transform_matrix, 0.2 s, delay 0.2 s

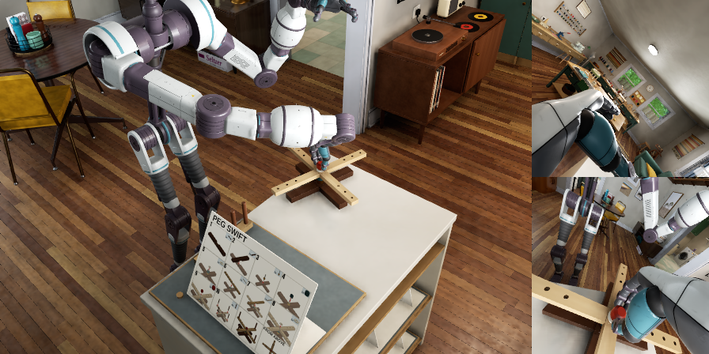R 688 193 119, 1 0 -100, -91 42 -1, 21, tips 22 37 153, 33 80 154, 9 77 154. L 518 488 562, 68 -72 -12, -73 -68 -2, 119, tips 21 14 152, 30 -130 154, 6 -130 154. Base. Camera 1612 -1044 1329, -54 55 -64, 74 67 -6
right matrix: -0.419 -0.908 0.014 0.688 -0.908 0.420 -0.002 0.193 -0.004 -0.014 -1.000 0.119; gripper: 0.021; thumb: 0.022 0.037 0.153; index: 0.033 0.080 0.154; middle: 0.009 0.077 0.154
left matrix: 0.065 -0.730 0.681 0.518 -0.105 -0.683 -0.723 0.488 0.992 -0.025 -0.121 0.562; gripper: 0.119; thumb: 0.021 0.014 0.152; index: 0.030 -0.130 0.154; middle: 0.006 -0.130 0.154
base: 0.000 0.000 0.000

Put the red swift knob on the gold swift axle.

right matrix: -0.419 -0.908 0.015 0.688 -0.908 0.419 -0.003 0.191 -0.004 -0.015 -1.000 0.117; gripper: 0.006; thumb: 0.025 0.071 0.140; index: 0.031 0.060 0.147; middle: 0.009 0.064 0.148
left matrix: 0.065 -0.730 0.681 0.518 -0.105 -0.683 -0.722 0.488 0.992 -0.025 -0.121 0.562
